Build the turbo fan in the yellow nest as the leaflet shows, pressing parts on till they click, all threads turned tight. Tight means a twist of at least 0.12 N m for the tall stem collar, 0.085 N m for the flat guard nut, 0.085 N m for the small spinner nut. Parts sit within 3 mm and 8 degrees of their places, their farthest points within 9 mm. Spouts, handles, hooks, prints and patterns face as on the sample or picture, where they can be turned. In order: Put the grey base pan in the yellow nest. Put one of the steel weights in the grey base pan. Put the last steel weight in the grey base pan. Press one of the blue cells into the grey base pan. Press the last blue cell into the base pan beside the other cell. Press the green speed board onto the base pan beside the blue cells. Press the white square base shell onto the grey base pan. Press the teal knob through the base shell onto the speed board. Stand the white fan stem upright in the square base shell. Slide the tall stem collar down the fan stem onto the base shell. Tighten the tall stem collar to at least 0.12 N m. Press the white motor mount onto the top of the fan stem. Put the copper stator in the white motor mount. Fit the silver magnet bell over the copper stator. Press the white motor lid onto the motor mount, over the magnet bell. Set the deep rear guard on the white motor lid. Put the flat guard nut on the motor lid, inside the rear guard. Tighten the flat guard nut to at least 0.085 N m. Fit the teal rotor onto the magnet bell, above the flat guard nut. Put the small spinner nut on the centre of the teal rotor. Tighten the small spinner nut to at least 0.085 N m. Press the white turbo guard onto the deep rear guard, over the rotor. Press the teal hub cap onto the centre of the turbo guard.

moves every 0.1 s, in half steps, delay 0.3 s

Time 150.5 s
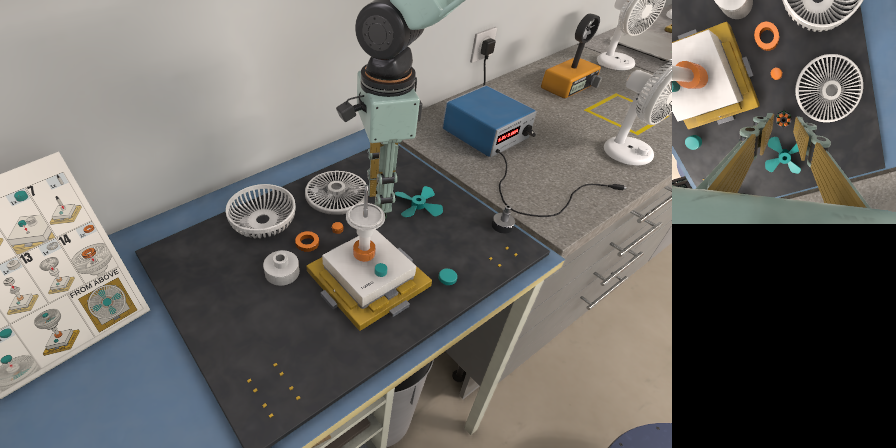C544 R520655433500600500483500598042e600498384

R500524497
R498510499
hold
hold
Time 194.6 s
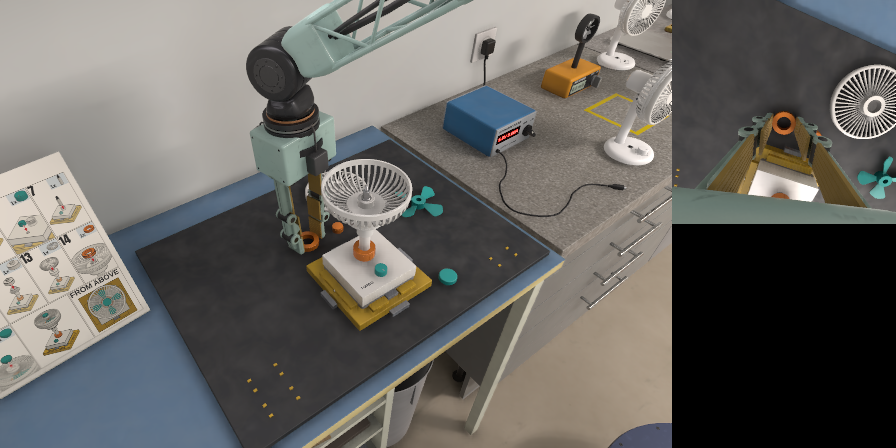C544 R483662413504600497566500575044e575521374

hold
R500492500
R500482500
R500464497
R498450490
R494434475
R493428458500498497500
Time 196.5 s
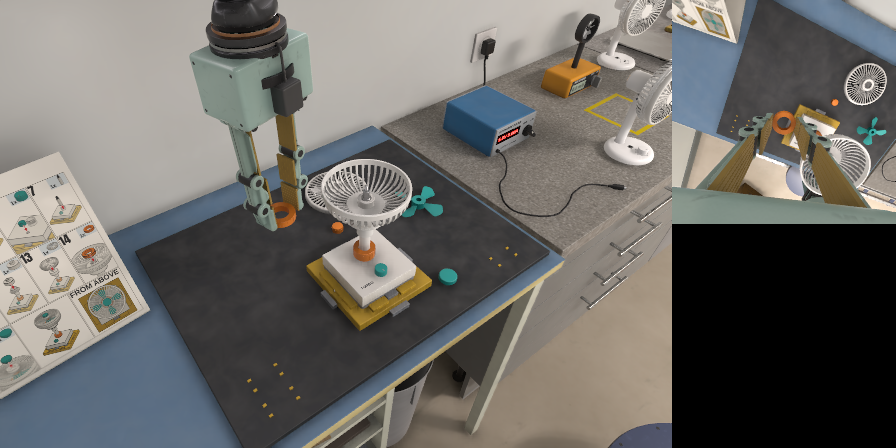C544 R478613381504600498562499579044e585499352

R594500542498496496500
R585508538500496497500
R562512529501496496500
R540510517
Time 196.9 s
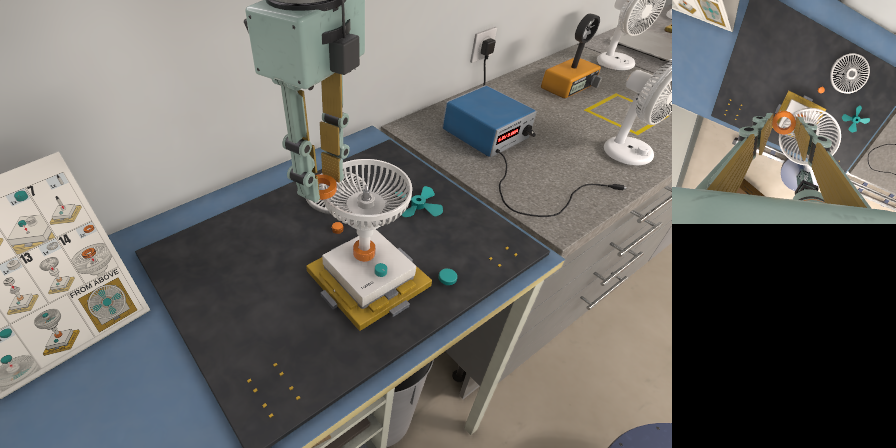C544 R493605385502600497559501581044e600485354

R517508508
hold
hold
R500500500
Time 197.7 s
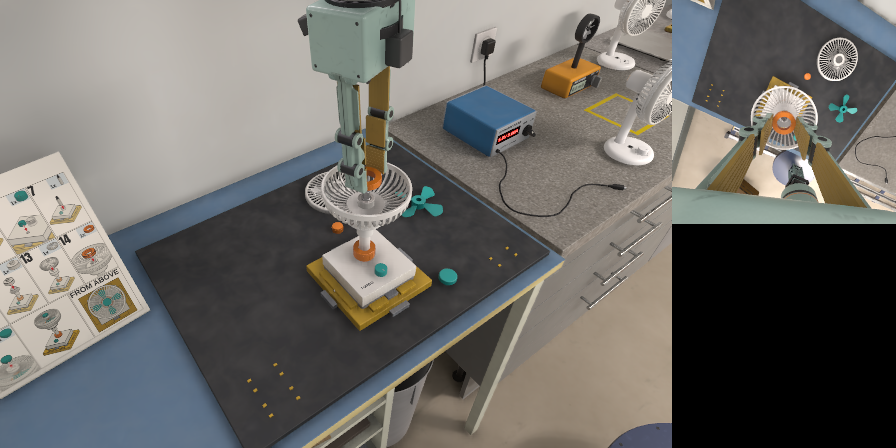C544 R510607393505600497557500582044e608479356

R504520498508500512500
R509538495514500521500
R511538493512500520500
R505526497507500511500
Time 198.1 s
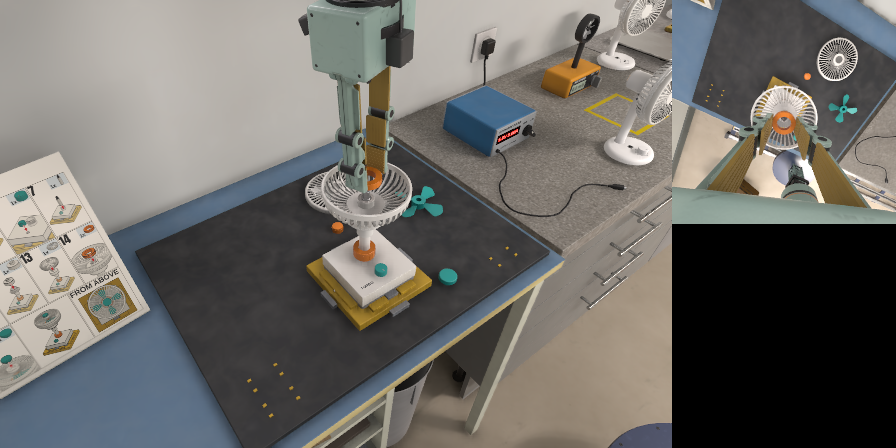C544 R510607393504600497557500582044e609479356

R500518500
R499512502
R495506503
R493504505498500499500
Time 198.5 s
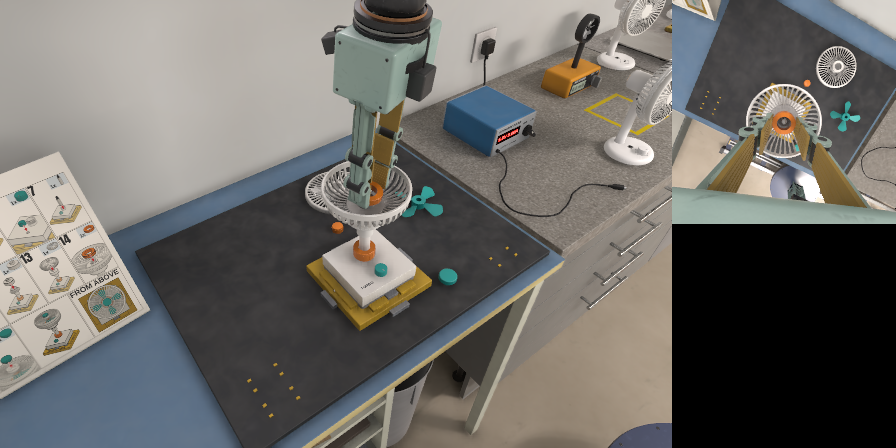C544 R511614392493600504557500582044e615474352

R493504505495500493500
R495504503492500488500
R495504503490500487500
R497506500492500488500
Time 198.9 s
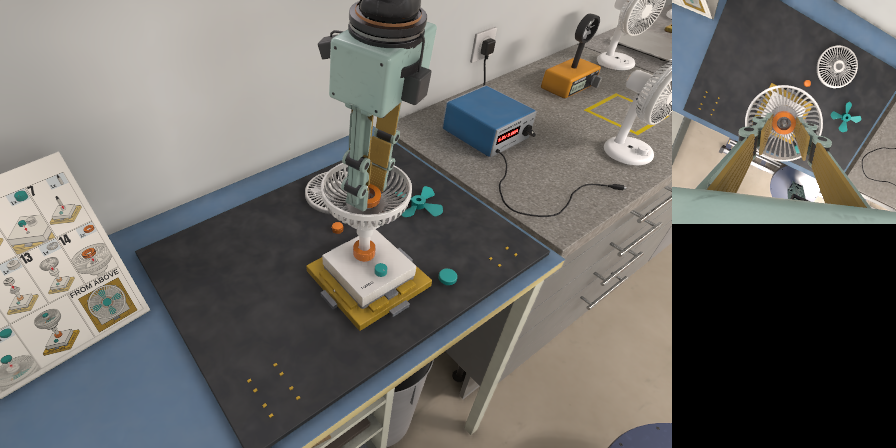C544 R510616392495600503557500582044e613475353

R500506500
R500506500
R500504500
hold
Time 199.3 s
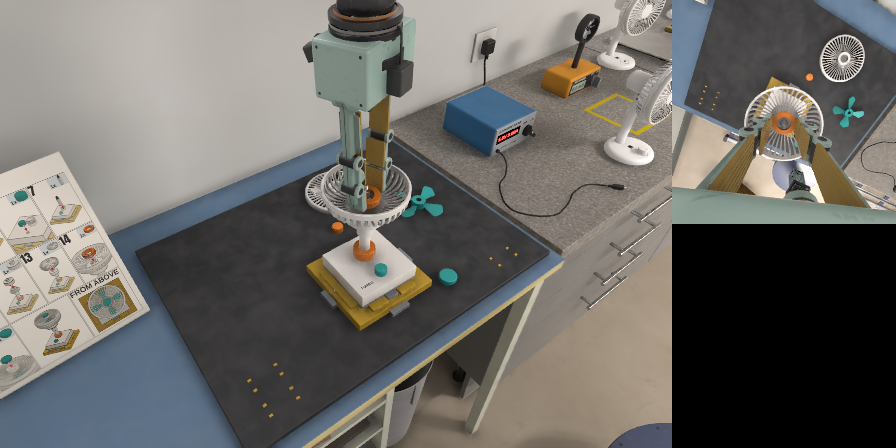C544 R510616393504600497557500582044e607480356

R500502500
hold
R500502500500500500510
R500502500500500500508
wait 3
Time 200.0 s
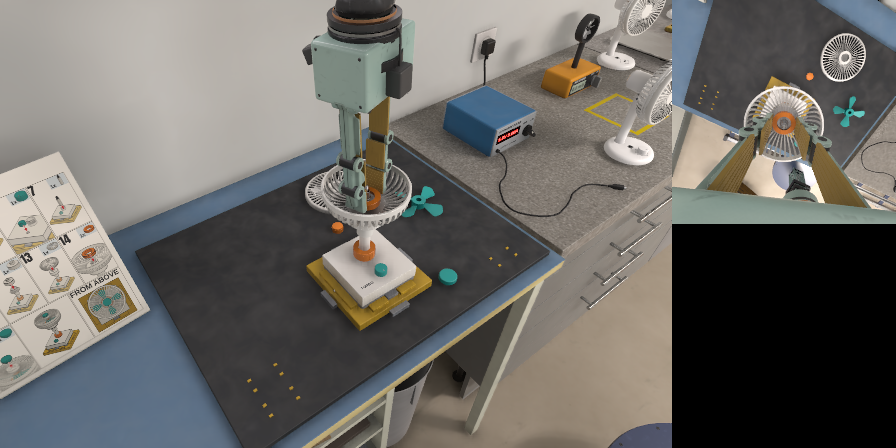C544 R510617393503600497557501582044e606481357

hold
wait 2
R500498500503500503500
R501498498507500508500
hold
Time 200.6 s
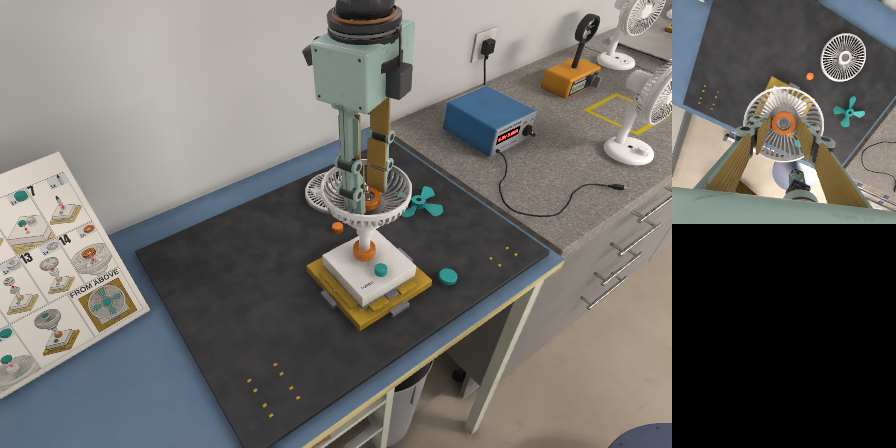C544 R510617393503600497557501582052e606481357

hold
hold
hold
R500498500500502500488
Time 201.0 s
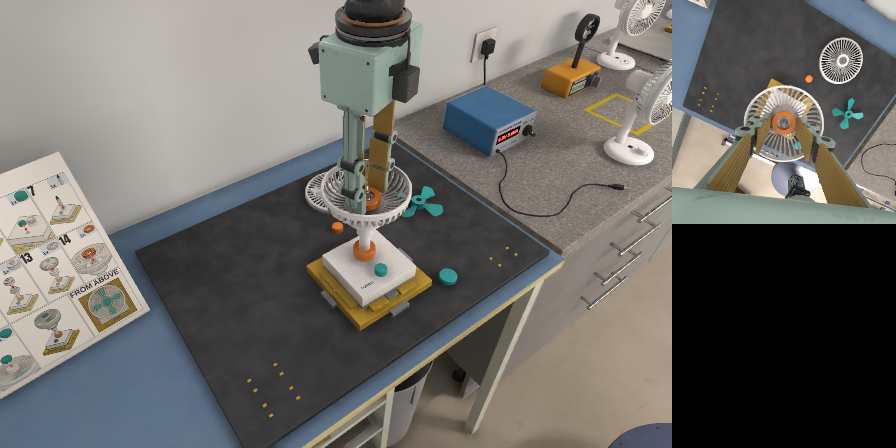C544 R510617392500600500557500582052e608479355

hold
R500500500500500500500
hold
hold
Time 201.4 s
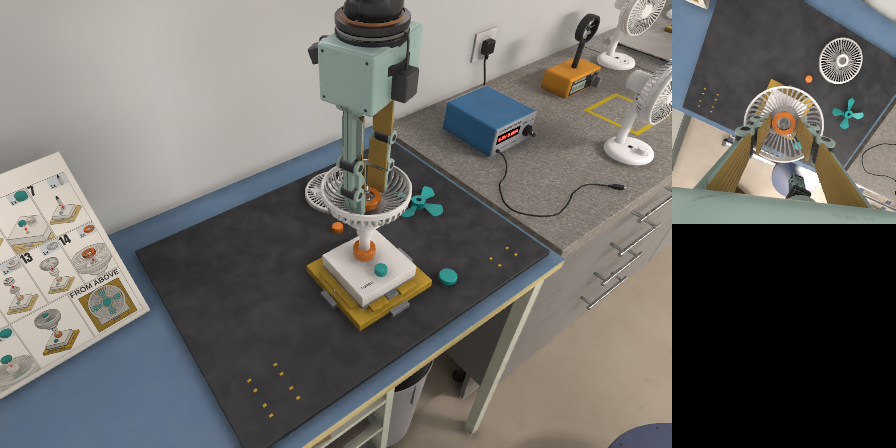C544 R510617392500600500558500582052e609479355

hold
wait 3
R500502500500534500500
R500502500500568500500
R500502500500584500500
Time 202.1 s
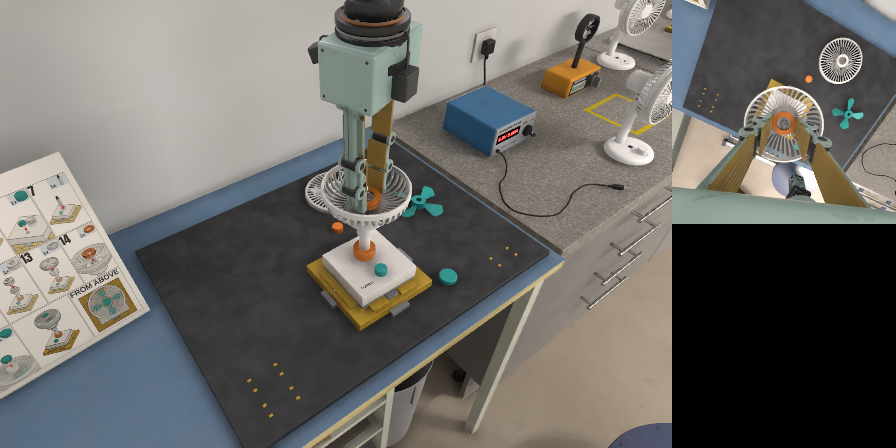C544 R510617392500600500557500582044e609479355

R500502500500584500500
R500502500500584500500
R500502500500584500500
R500504500500584500500
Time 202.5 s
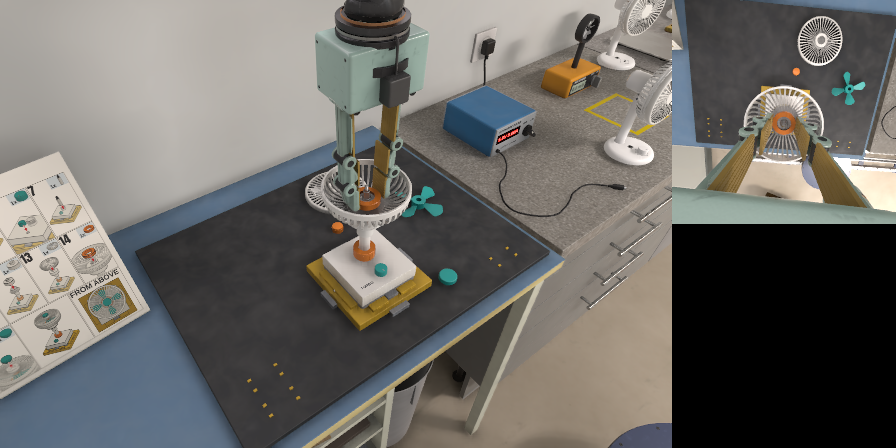C544 R510617392500600500584500554044e609479355

R500504500500584500500
R500504500500584500500
R500504500500584500500
R500504500500584500500
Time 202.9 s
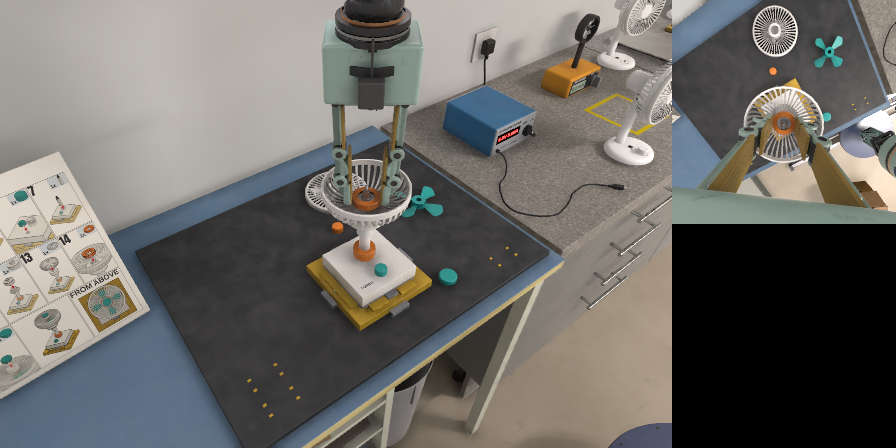C544 R510617392500600500599500488044e609479355

R500504500500584500500
R500504500500584500500
R500504500500584500500
R500504500500584500500
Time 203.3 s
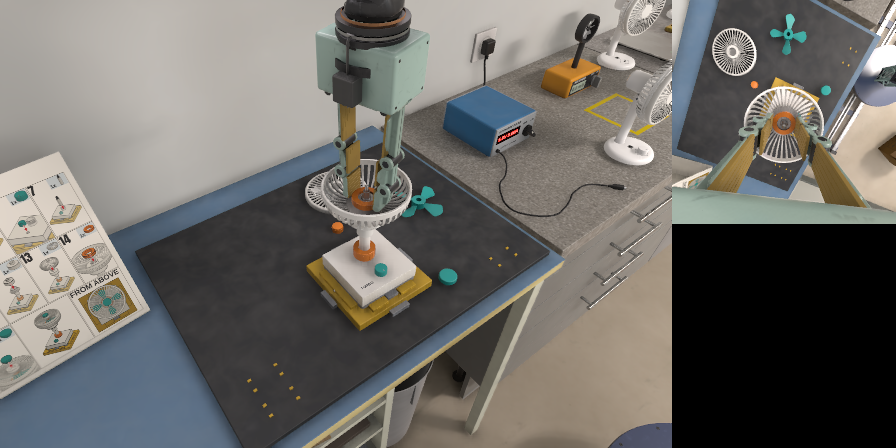C544 R510617392500600500575500433044e609479355

R500504500500584500500
R500504500500584500500
R500504500500584500500
R500504500500584500500
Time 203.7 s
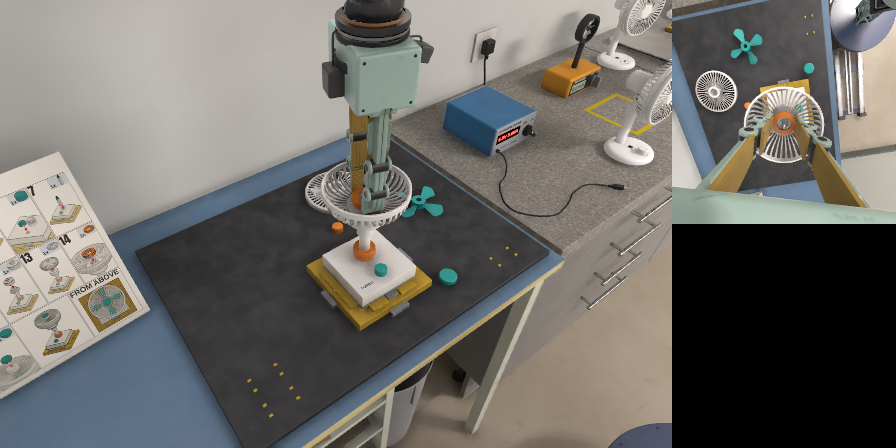C544 R510617392500600500523500403044e609479355

R500504500500584500500
R500504500500584500500
R500504500500584500500
R500504500500584500500
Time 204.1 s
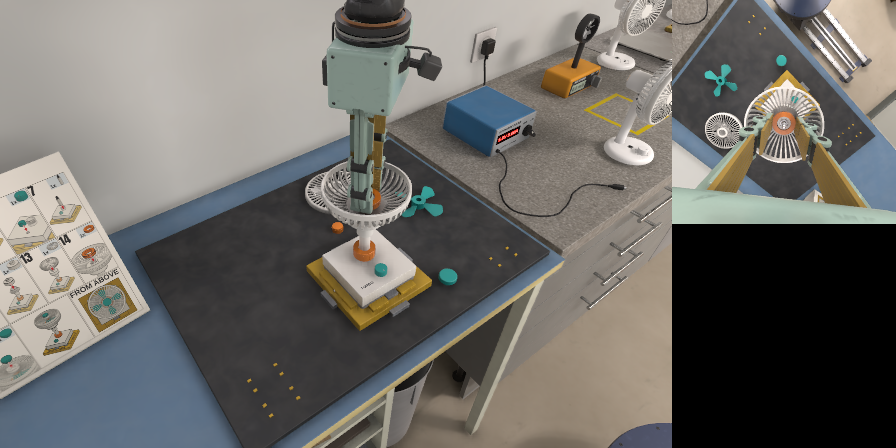C544 R510617392500600500463500407044e609479355

R500504500500584500500
R500504500500584500500
R500504500500584500500
R500504500500584500500
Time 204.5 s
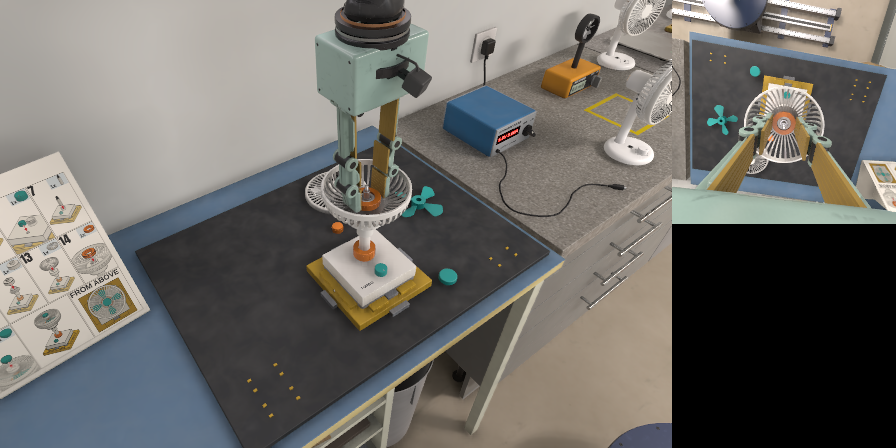C544 R510617392500600500416500445044e609479355

R500504500500584500500
R500504500500584500500
R500504500500584500500
R500504500500584500500
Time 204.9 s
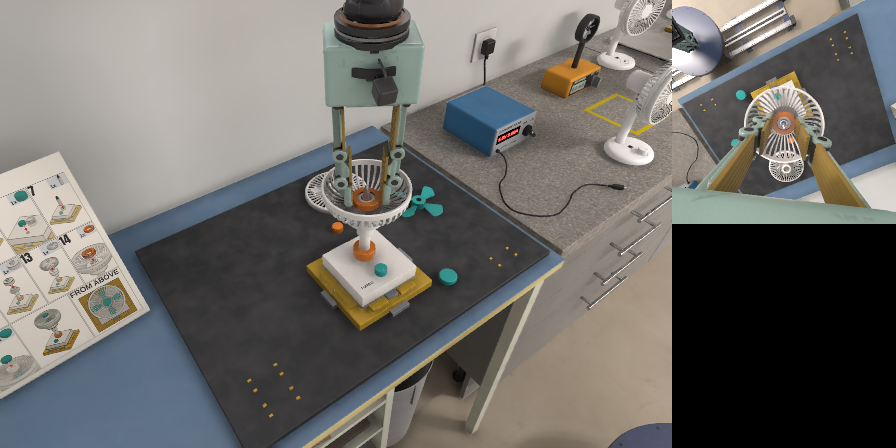C544 R510617392500600500400500504044e608479355

R500504500500584500500
R500504500500584500500
R500504500500584500500
R500504500500584500500
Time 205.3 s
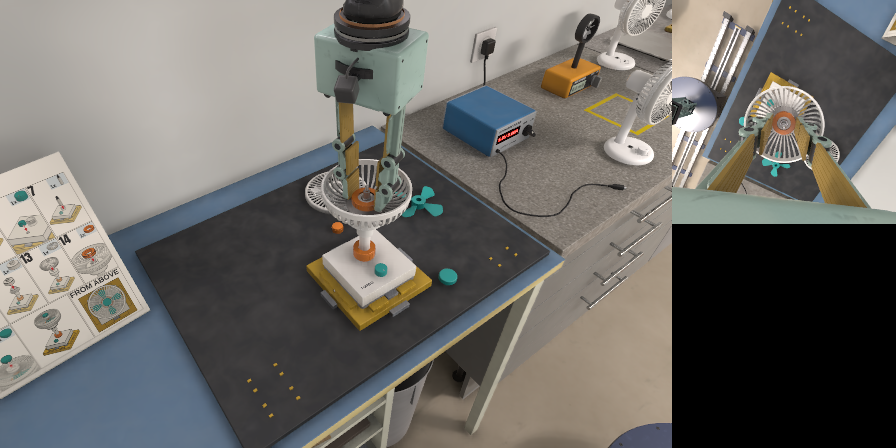C544 R510617392500600500420500560044e608479355

R500504500500584500500
R500504500500584500500
R500504500500574500500
R500504500500544500500
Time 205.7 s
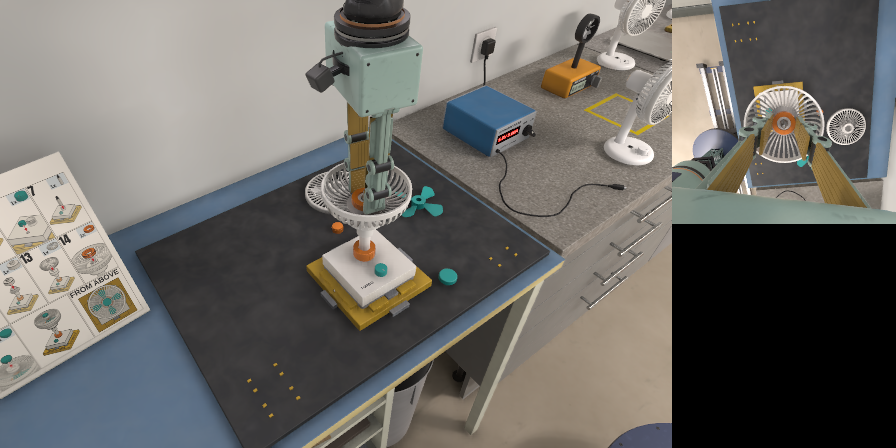C544 R510617392500600500469500595044e608479355

hold
hold
R500500500500500500500
hold
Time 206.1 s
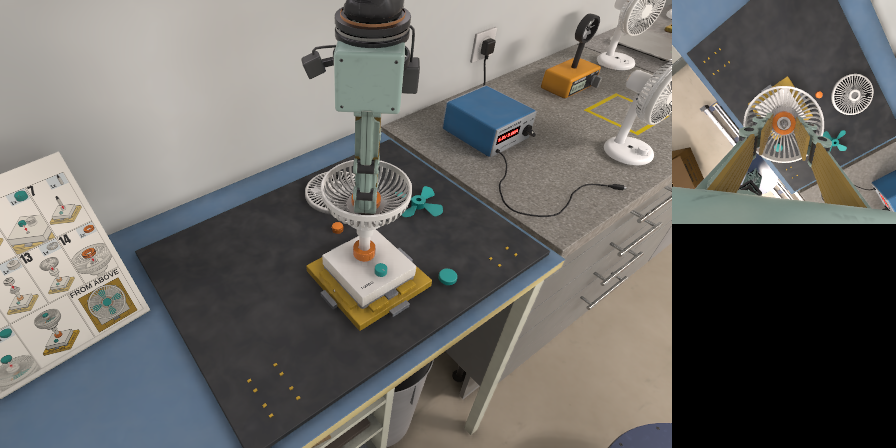C544 R510617392500600500511500599044e608479355

hold
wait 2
R500500500500500500510
R500500500500500500508
hold
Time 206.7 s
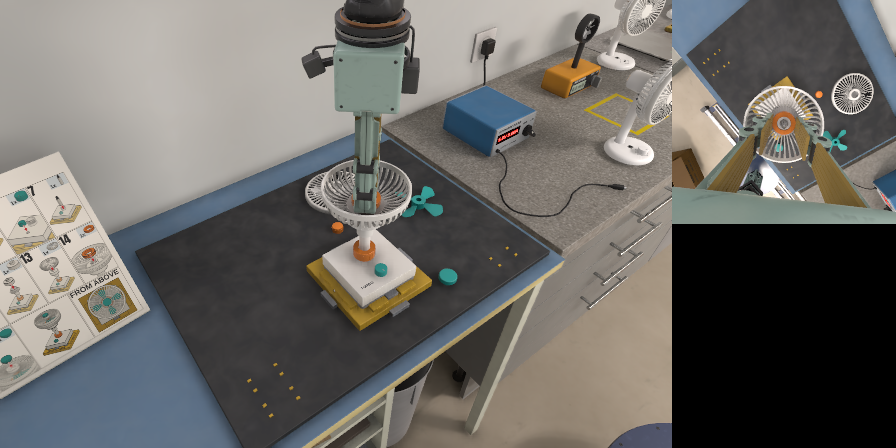C544 R510617392500600499512501599044e608479355

hold
hold
hold
hold
hold
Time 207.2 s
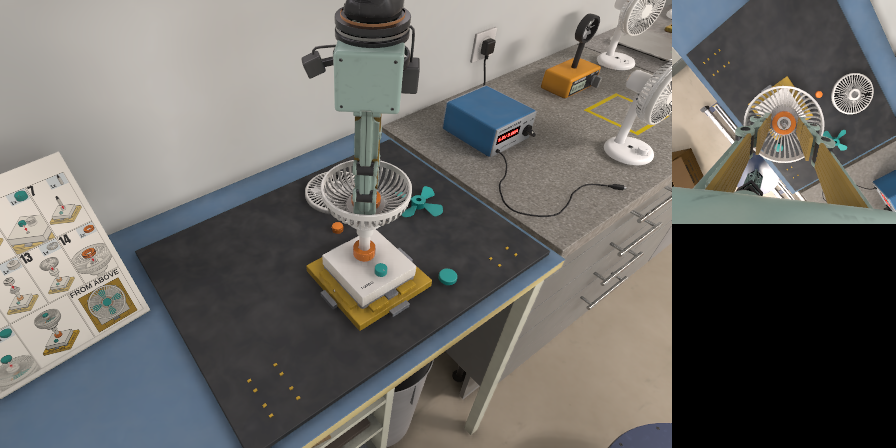C544 R510617392500600499512501599052e608479355

R500502500500464500500
R500504500502430501500
R500504500502414501500
R500500500500414500500
R500500500500416500500
R500500500500416500500
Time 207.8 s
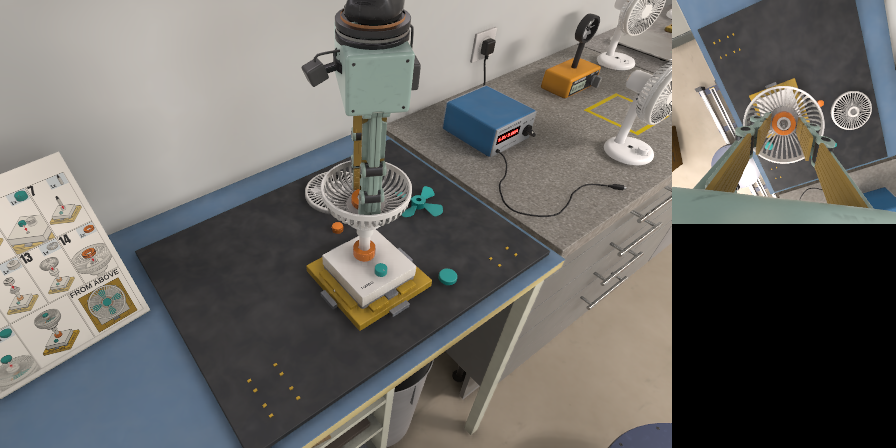C544 R510618392500600500480500598052e608479355

R500500500500416500500
R500500500500414500500
R500500500500414500500
R500500500500416500500
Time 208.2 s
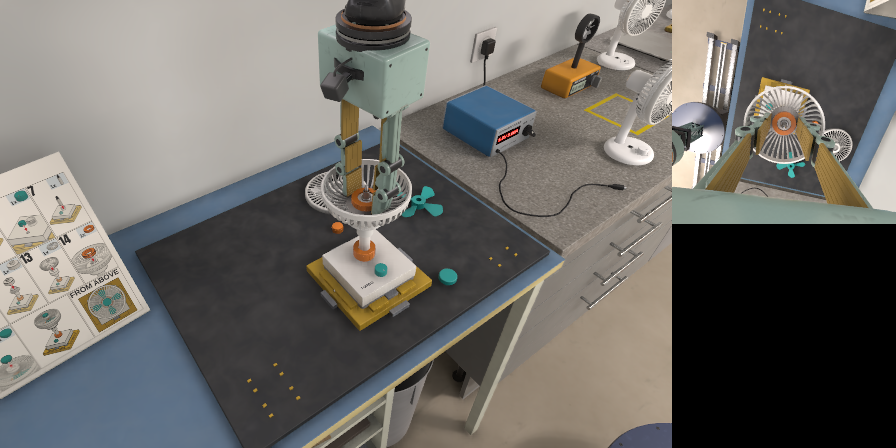C544 R510618392500600500427500568052e608479355

R500500500500416500500
R500500500500416500500
R500498500500414500500
R500500500500416500500
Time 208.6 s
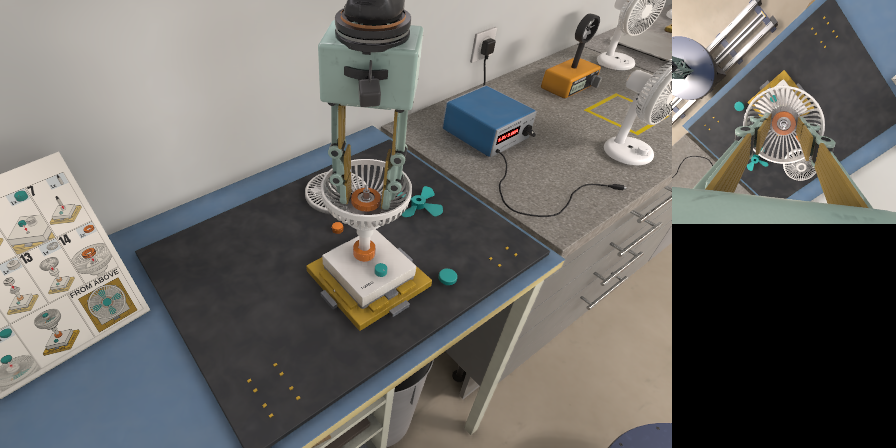C544 R510618392500600500402500521052e608479355

R500500500500416500500
R500500500500416500500
R500500500500414500500
R500500500500416500500
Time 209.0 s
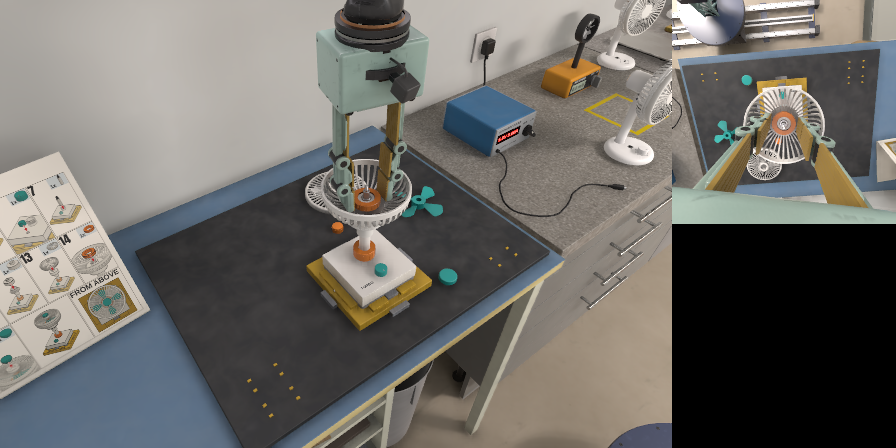C544 R510618392500600500408500461052e608479355

R500500500502414501500
R500500500502416501500
R500500500500416500500
R500500500500416500500
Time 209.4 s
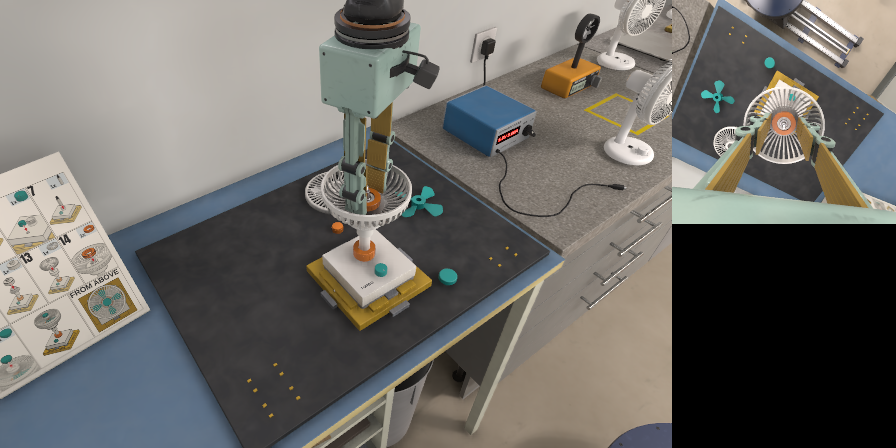C544 R510617392500600500454500411052e608479355

R500500500500414500500
R501498498500416500500
R500500500500416500500
R500500500500416500500
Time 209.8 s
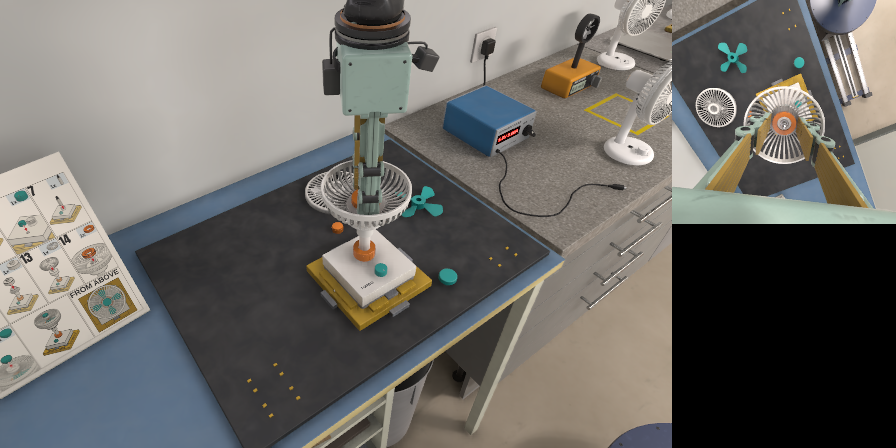C544 R510618392500600500514500401052e608479355

R500500500500414500500
R500500500500414500500
R500500500500416500500
R500500500500416500500
